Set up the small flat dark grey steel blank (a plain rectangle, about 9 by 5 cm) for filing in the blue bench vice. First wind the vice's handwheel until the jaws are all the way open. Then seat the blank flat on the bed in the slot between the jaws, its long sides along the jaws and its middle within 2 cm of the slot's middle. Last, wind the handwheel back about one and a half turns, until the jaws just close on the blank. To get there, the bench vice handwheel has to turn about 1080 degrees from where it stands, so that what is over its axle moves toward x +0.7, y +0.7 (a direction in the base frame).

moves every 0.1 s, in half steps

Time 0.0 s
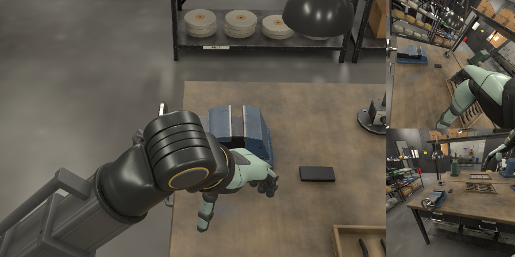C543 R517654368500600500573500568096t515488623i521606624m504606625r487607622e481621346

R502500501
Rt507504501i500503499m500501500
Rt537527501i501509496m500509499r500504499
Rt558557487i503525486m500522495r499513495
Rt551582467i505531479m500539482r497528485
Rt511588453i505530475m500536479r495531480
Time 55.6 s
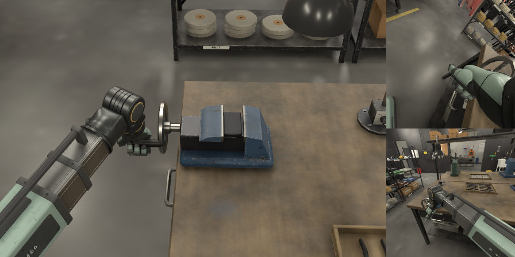C543 R464736460503594465509535593000t554600578i523547556m505543559r488545564e451683431

R505574549m500501497r500500498
R506562569r500500498
R507542587r500501497
R508520599m500504496
R508492607m500504495
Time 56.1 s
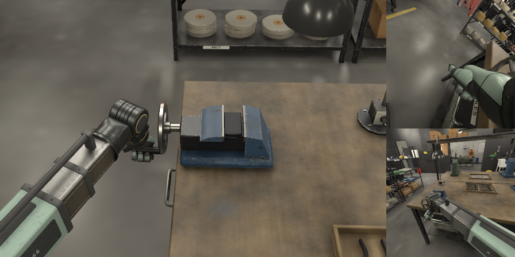C543 R464749471502594467510533594000t554600578i523547556m505542558r488543563e452694440

R507476601r499501497
R507456587
R506442574
R505428557
R505424539r500501496
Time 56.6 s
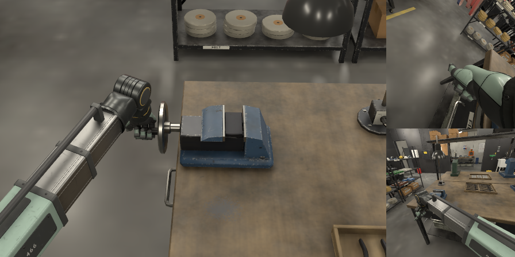C543 R465744487502593464509536593000t554600578i523547557m505542559r488543564e454689457

R504430522
R505442511
R503452502
R504458498
R503464495
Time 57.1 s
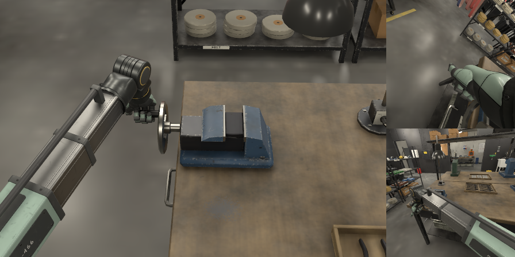C543 R465735492502593464508536593000t554600578i523547556m505542558r488543562e455681462

R503468492
R503476492
Rm500501497
hold
hold
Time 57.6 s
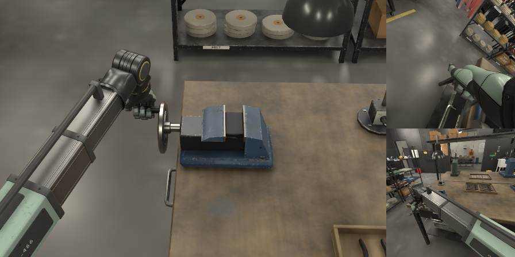C543 R465732492502593464509536593000t554600578i523547556m505543557r488542562e455679462

R503486492r500501497
R502482494
R502476494
R502474494
R503470495r500501497
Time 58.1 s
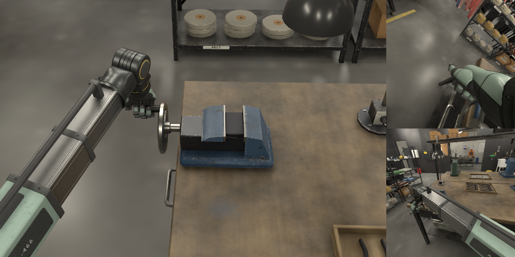C543 R465731492502593463509536593000t554600578i523547556m505543558r488542562e455677462

R503470495
R503470495
R503470495
hold
hold
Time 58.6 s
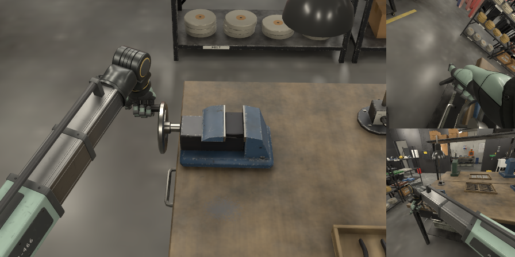C543 R465730492502593462508538592000t554600578i523547557m505543559r488542562e455676462

hold
R504488493t501500500i500500499m500501498r500501498
R503492495t505498501i500500504m500501503r500502501
Rt509496502i500504517m500509517r500504510
R503492495t509496502i500510527m500512527r500511522
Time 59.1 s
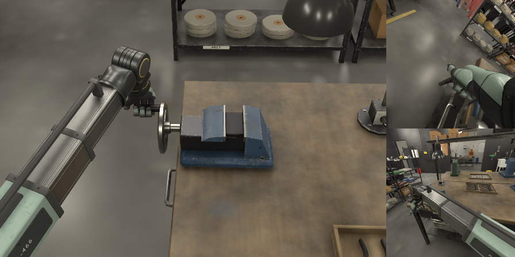C543 R465729491502593463509536593000t560598579i523547567m504545569r488545569e455677462

Ri500521534m500524536r500516527
Ri500522526m502525528r499517522
Ri501515514m500514514r500510511
R501498498i500501501m499502502r500503503
Ri500494496m499496497r500499499
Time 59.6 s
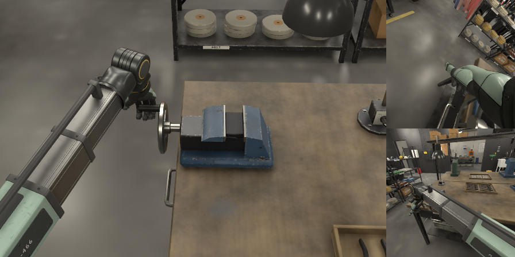C543 R465729491502594465509534593000t564596580i523567596m505567600r488561594e455677460

Rm500496498
Rr500499499
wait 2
R491500499i500504504m500505504r500504504
R478500500i500503503m500504503r500503504
R460502499i500508506m500509507r500508507
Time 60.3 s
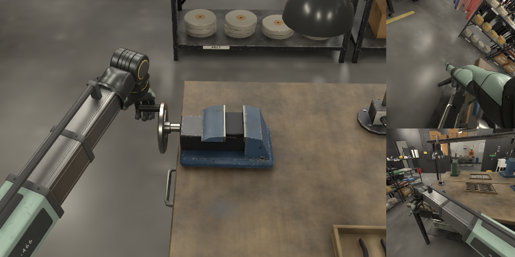C543 R464729491502594465509534593000t564596580i523565596m505568602r488563596e454677460

R447502500i500503502m500504503r500503503
R438502499i500510506m500511506r499511506
R432500500i500504503m500504502r500504502
R428492502i500510505m500511505r499511505
R427480504
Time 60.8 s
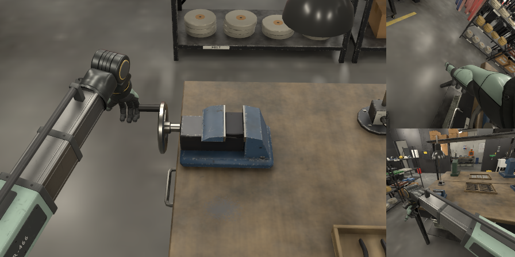C543 R452730491502594465510534593000t564596580i523575603m505578608r487572603e443677459

R433462503
R440448503
R457448500
R471456500
R486472500
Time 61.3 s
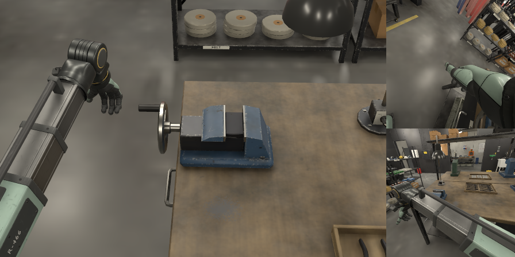C543 R441722491502594465510534593000t564596580i523580605m505584611r487578606e434671459

hold
hold
hold
hold
hold
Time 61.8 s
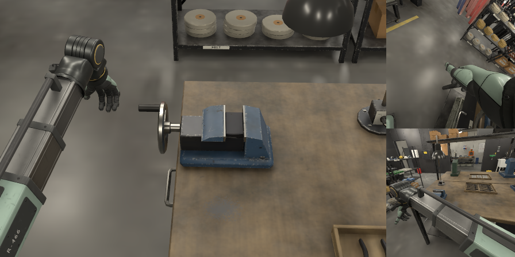C543 R440720491502594465510534593000t564596580i523580605m505584611r487578606e433669460

hold
hold
hold
hold
hold
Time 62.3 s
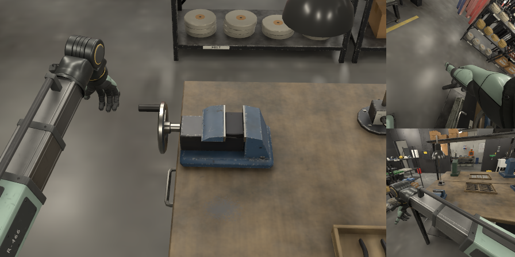C543 R440720491502594465509534593000t564596580i523580605m505584611r487578606e433669460

done
